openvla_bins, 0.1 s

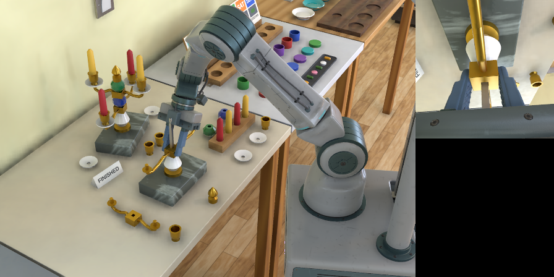R -98 30 1682, -24 95 21, 85 31 -43, 32. Base. Camera 1153, -1 -80 -60

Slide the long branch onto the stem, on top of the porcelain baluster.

128 128 128 128 128 128 53 128 128 128
